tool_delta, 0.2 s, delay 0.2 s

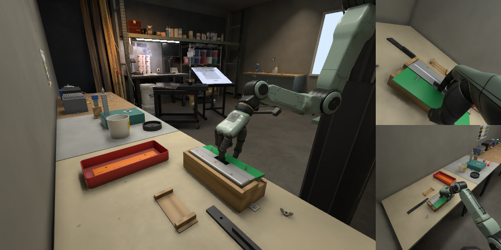R 148 319 545, -5 100 -3, -81 -6 -58, 31, tips 19 21 149, 19 89 150, 8 55 75, -14 51 67. Base. Camera 395, 0 34 94, 100 0 0

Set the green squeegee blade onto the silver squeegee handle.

R500502478501500500502t500499500i500501500m500499504r500499503 B500500500
